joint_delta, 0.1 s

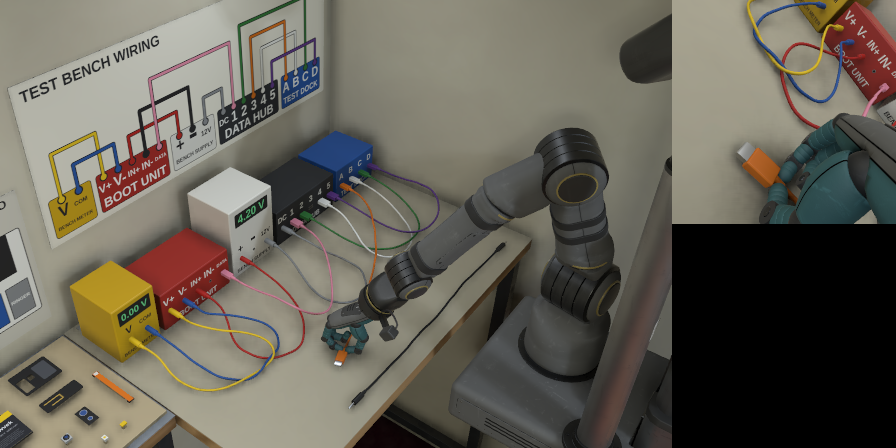R joints -80 13 -44 136 -26 2 49, 366 227 -2, -6 3 -100, 95 31 -5, 0, tips 14 31 91, 15 47 91, 6 37 62. Torso joints 502. Base. Camera -174 989 995, 47 -64 -61, -80 -60 2

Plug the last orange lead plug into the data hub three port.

R501502502501500500500500t501508495i501492496m500500500 B500500500
